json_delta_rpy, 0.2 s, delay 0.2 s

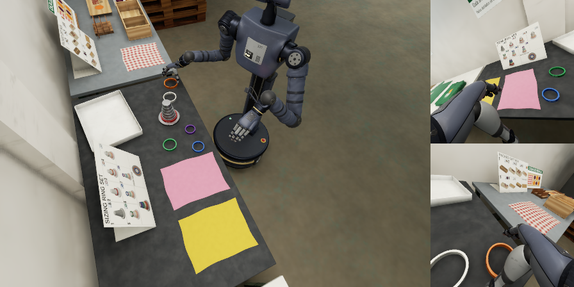R 352 -481 75, 35 2 -94, 18 -98 5, 96, tips 15 -16 121, 21 105 124, 4 109 123, -13 110 120, -28 107 100. L 509 201 243, 17 -17 -97, -98 0 -17, 96, tips 15 12 123, 21 -106 124, 4 -106 125, -13 -107 122, -28 -104 102. Base. Camera 1117 493 1159, -44 -31 -85, -64 77 5

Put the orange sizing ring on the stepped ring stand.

{"right": {"position": {"x": -2.8, "y": -2.0, "z": -1.1}, "rotation": {"roll": 0.3, "pitch": 0.4, "yaw": -0.7}}}
